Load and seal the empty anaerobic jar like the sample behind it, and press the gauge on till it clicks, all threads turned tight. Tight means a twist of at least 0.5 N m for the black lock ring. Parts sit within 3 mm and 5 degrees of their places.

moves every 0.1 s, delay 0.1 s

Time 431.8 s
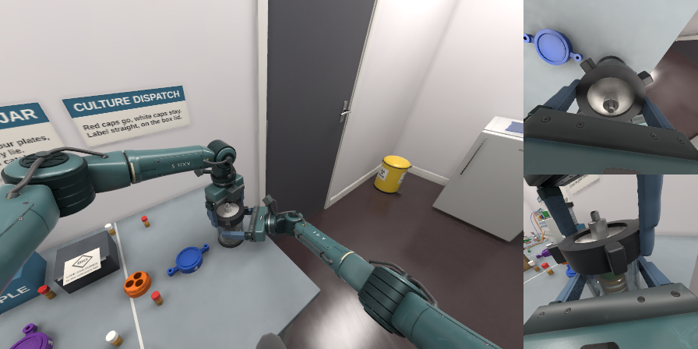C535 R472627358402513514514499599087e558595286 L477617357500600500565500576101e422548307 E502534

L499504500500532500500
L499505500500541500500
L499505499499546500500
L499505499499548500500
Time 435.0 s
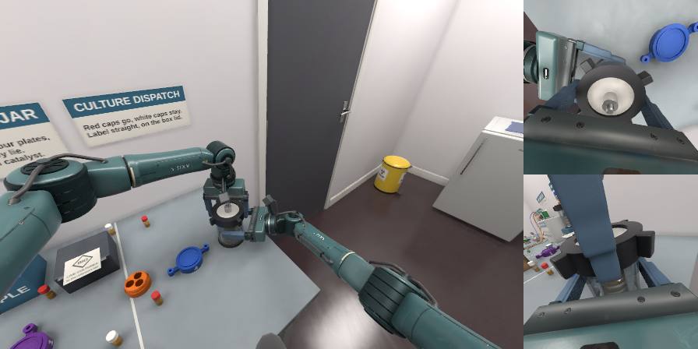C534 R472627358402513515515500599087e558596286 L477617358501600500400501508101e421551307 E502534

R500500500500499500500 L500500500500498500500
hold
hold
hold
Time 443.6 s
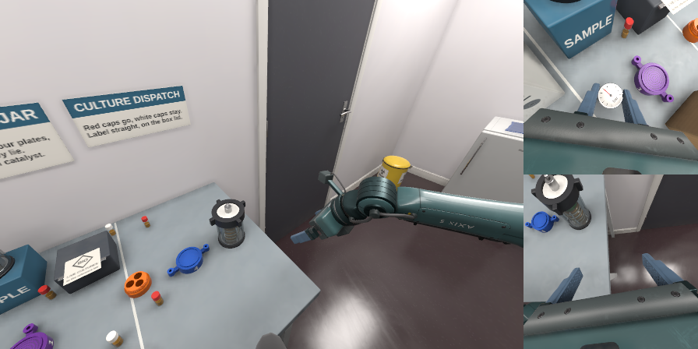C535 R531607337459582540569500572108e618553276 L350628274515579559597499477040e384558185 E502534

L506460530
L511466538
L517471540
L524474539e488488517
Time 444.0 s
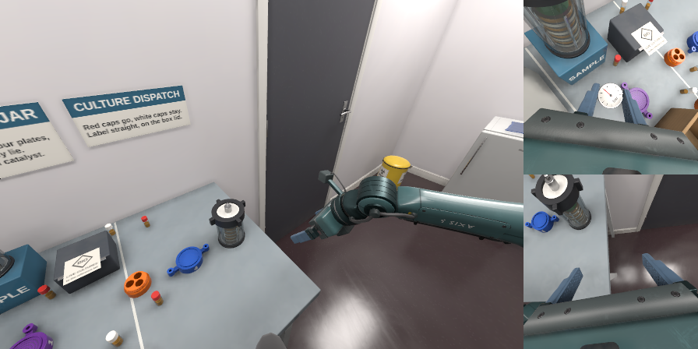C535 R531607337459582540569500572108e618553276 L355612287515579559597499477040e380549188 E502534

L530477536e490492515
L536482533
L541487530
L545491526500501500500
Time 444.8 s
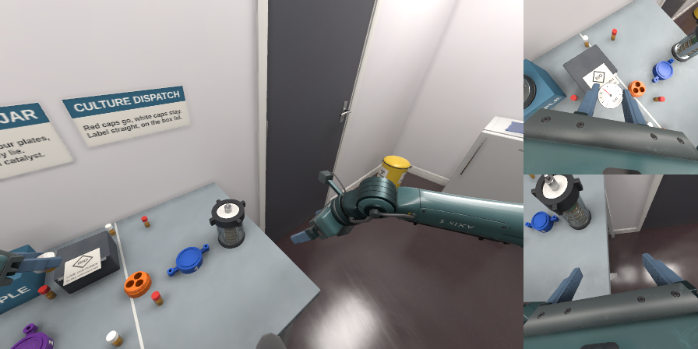C534 R531607337459582540570499572108e618553276 L392600313515579559597500476040e370541207 E502534

L550499520
L549498521
L549499521
L548499522
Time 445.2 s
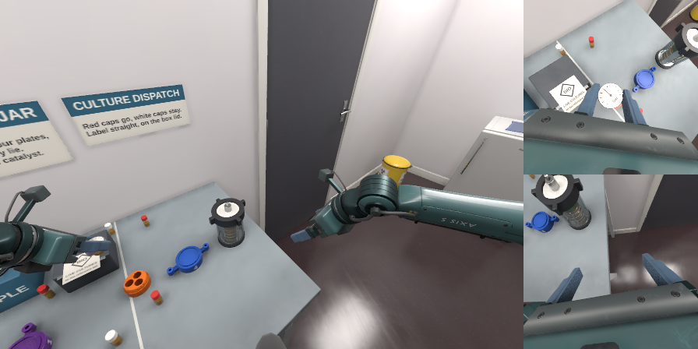C535 R531606337459582540569499572108e618552276 L412599320515579559597500475040e367542220 E502534

L548499522
L549498522e503507559
L548498522501501500500e509505560
L547498523e515503560
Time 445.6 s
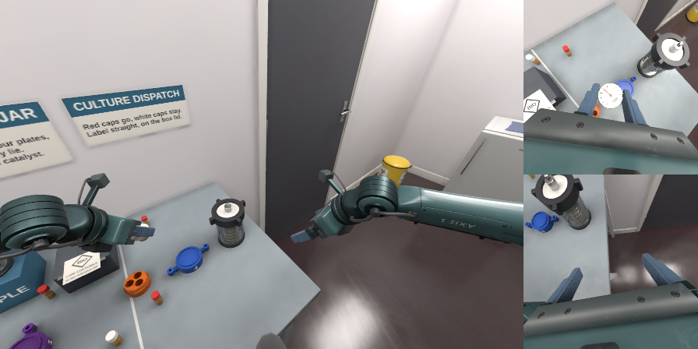C535 R531607337459582540570500572108e618553276 L433599329515579559597500475040e367547244 E502534

L546497524
L547496525
L547496525
L546496525
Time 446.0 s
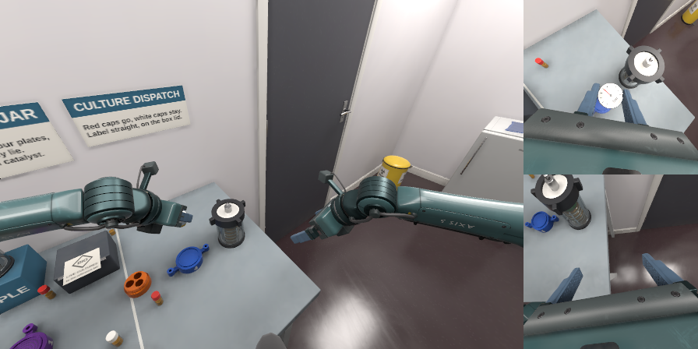C535 R531607337459582540570500572108e618553276 L453598339516579559597500475040e375548270 E502534

L542496523
L533497518
L522497512e518497519
L512498506
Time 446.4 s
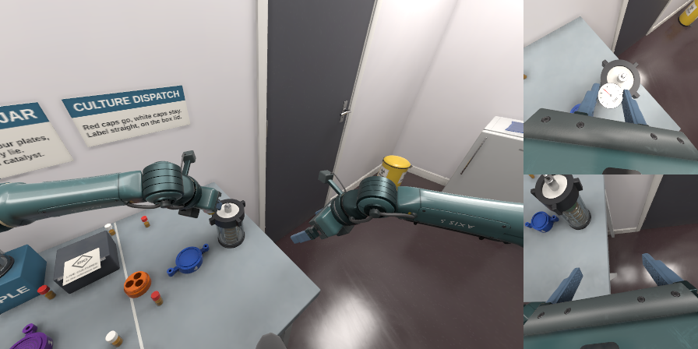C535 R531607337459582540570500572108e618553275 L469596348516579559597500475040e389550287 E502534

L505499502
hold
hold
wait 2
L505500508
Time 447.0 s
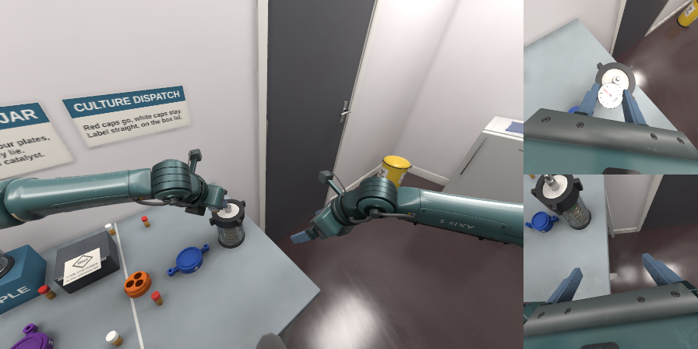C535 R531607337459582540569500572108e618553276 L472596349516579560597500474040e392549290 E502534

L510501516
L514502522
L515502523
L510506515
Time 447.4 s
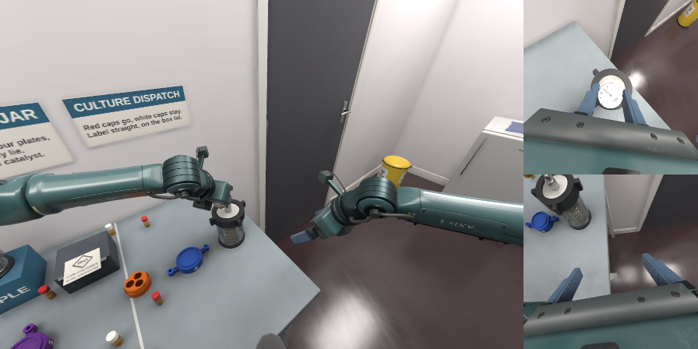C535 R531607337459582540570500572108e618553276 L476597356516579559597500474040e398550295 E502534

L504510506
L500512501
L499511500
L499513499
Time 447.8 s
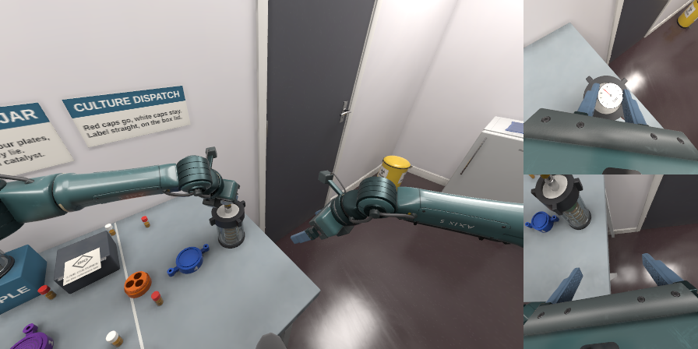C535 R531607337459582540569500572108e618553276 L478600359516579560597500474040e400552296 E502534

L500512500
L499515500
L499519500
hold
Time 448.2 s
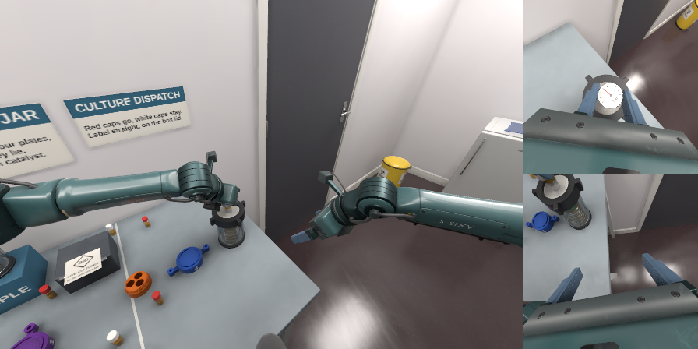C534 R531607337459582540569499572108e618553276 L478602360517577561597499475040e400554297 E502534

L499517500
L499511500
L499504500e500495501
L499503500
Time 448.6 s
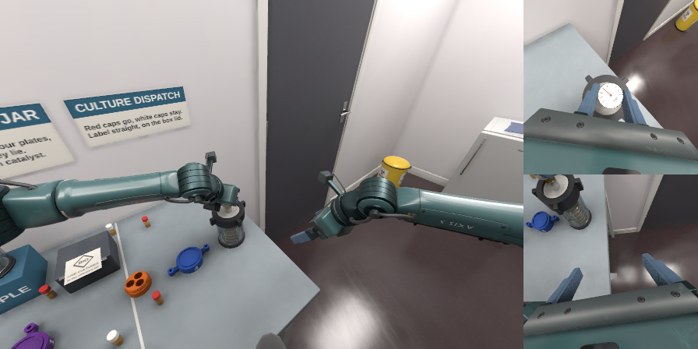C534 R531607337459582540569499572108e618553276 L478602360517577562597499475040e399554296 E502534

L500502500
hold
hold
L500502500499500501514
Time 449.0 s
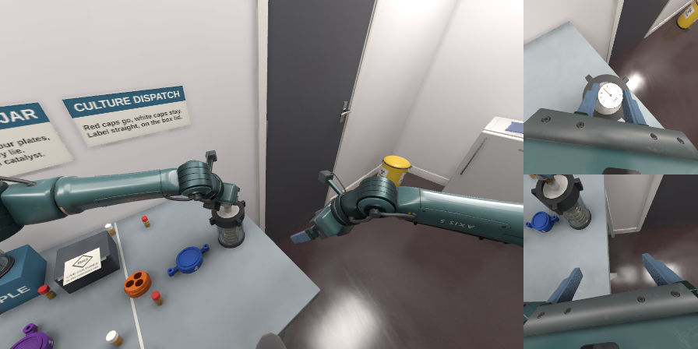C535 R531607337459582540569500572108e618553276 L478602359516578560597500475040e400552296 E502534

hold
hold
hold
L499498499
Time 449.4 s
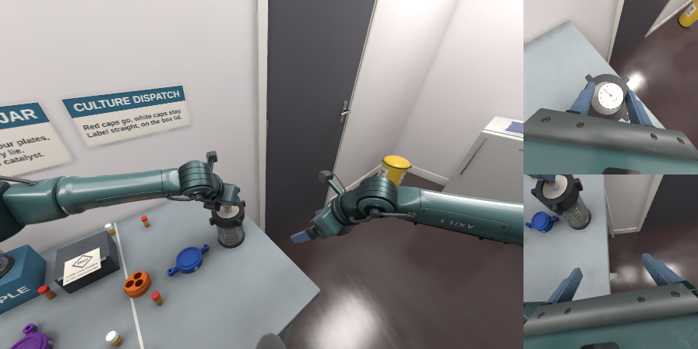C535 R531607337459582540569500572108e618553276 L478603359516579560597500475054e400553296 E502534

L499488497
L497477492
L489474483499500500500
L481481474
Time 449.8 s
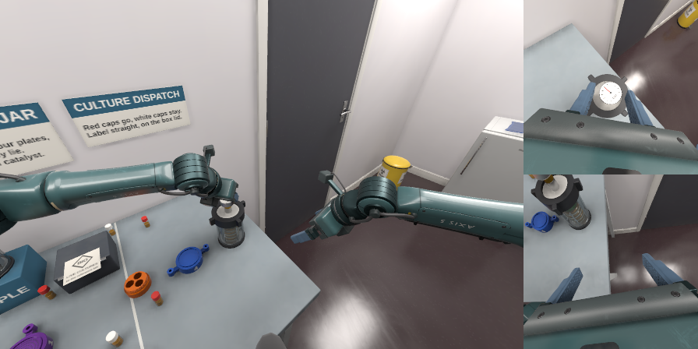C535 R531607337459582540569500572108e618553275 L477596356516579559597500475054e399550296 E502534

L473498470498500500500
L468515467
L466523466498500500500
L466523466498500501500
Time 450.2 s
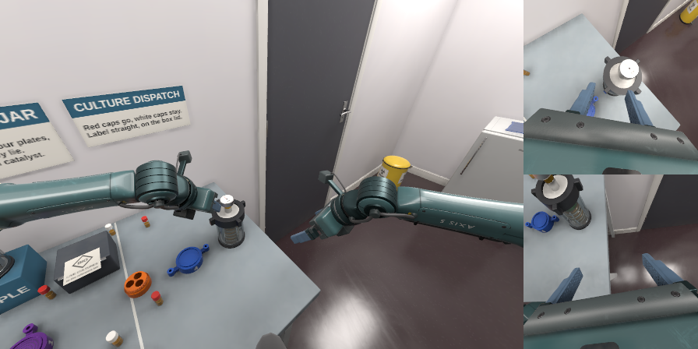C535 R531607337459582540569500572108e618553275 L464597343515580558597500475054e387549286 E502534

L470520469498501501500
L473519473
L480514480498500500500
L488509488
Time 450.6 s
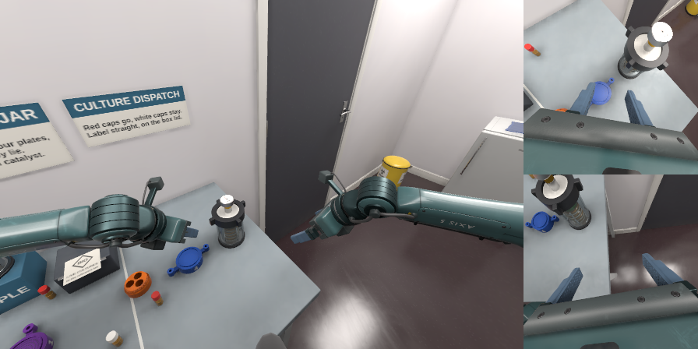C535 R531607337459582540569500572108e618553276 L452606331515582556597500474054e376552270 E502534

L495504495
hold
hold
hold
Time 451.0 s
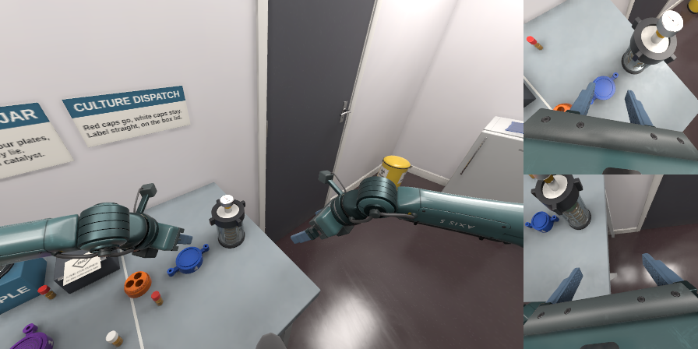C535 R531607337459582540569500572108e618553276 L450607329515582555597499474054e374552266 E502534

hold
hold
hold
hold
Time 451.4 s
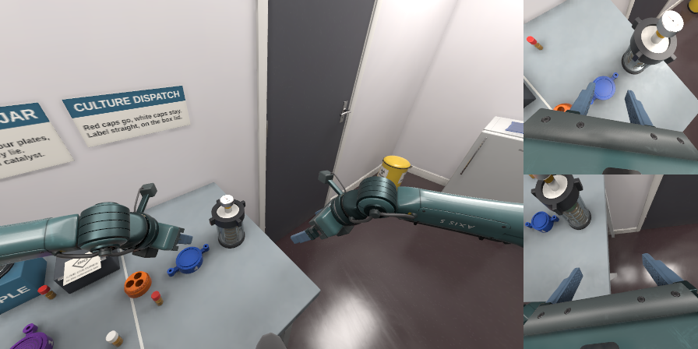C535 R531607337459582540569500572108e618553276 L450607329515582555597499474054e374552266 E502534

hold
hold
hold
hold
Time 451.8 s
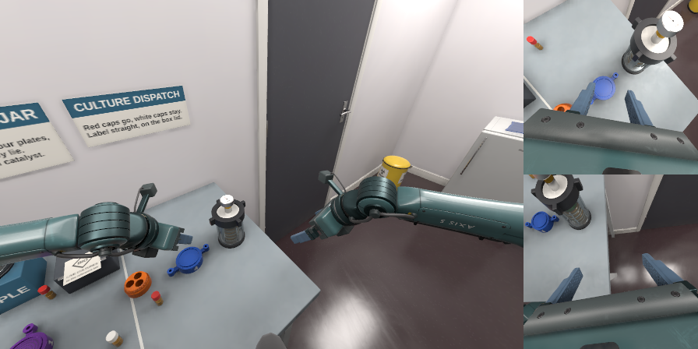C535 R531607337459582540569500572108e618553276 L450607329515582555597499474054e374552266 E502534

done
